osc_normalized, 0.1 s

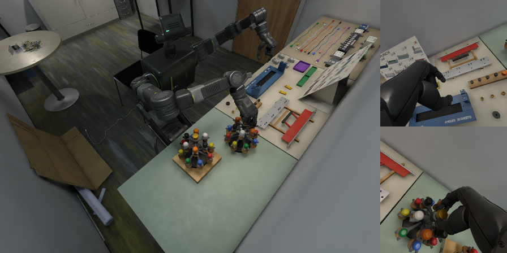R 561 7 213, -1 0 -100, 100 -3 -1, 20, tips 15 30 124, 24 64 125, 6 66 125, -10 40 61, -21 40 55. L 399 400 279, 3 -20 -98, -99 -15 0, 21, tips 15 -22 124, 15 -72 126, 6 -43 74, -10 -40 66, -21 -39 59. Base. Camera 788 -553 913, -46 40 -80, 71 70 -6

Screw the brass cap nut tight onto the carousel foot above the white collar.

[0.004, 0.002, -0.001, 0.007, -0.002, -0.335, 0.88, 0.005, 0.006, 0.000, 0.000, 0.000, 0.000, 0.000, 0.000, 0.000, 0.000, 0.001, -0.006, 0.000, 0.000, 0.000, 0.000, 0.000, 0.000, 0.000, 0.000, 0.000, 0.58, 0.000, 0.000, 0.000, 0.000, 0.000, 0.000, 0.000, 0.000, 0.000, 0.000, 0.000, 0.000, 0.000, 0.000, 0.000, 0.000, 0.000, 0.000]
